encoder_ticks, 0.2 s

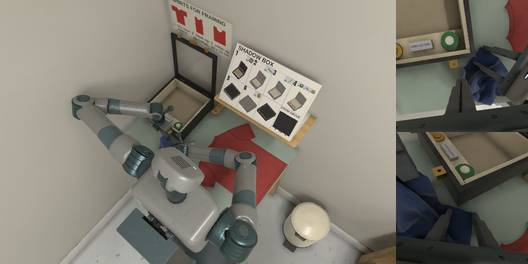R joints 59 -21 -113 82 -152 62 -109, 398 373 20, 35 45 -82, 80 -60 1, 54. L joints 29 88 -57 133 68 -71 48, 343 456 127, 0 0 -100, 0 -100 0, 2. Torso joints 824. Base. Camera -76 -301 1565, 33 37 -87, 63 -77 -9
2715,1812,767,2976,313,2751,808,54,2377,3045,1395,3560,2820,1238,2598,2,824,0,0,2048

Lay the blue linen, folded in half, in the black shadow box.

2708,1810,762,2965,310,2743,808,54,2377,3045,1395,3560,2820,1238,2597,2,824,0,0,2048
